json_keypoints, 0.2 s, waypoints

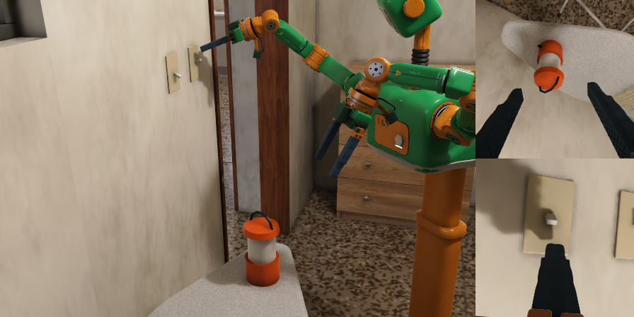R 457 -524 1351, 78 -53 -34, 56 83 0, 0. L 422 127 1177, 44 -15 -88, 20 98 -6, 80. Camera 1007 983 1608, -37 -85 -37, -91 41 -4
{"right": {"points": [364.2, -460.3, 1392.2, 451.7, -532.0, 1350.8, 463.0, -515.5, 1350.9]}, "left": {"points": [368.7, 144.4, 1283.1, 432.1, 175.6, 1174.0, 411.7, 77.9, 1180.0]}}

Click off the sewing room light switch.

{"right": {"points": [361.7, -464.3, 1393.2, 448.5, -536.8, 1351.8, 459.9, -520.4, 1351.8]}, "left": {"points": [368.7, 144.6, 1282.9, 432.3, 175.8, 1173.9, 412.0, 78.1, 1179.9]}}
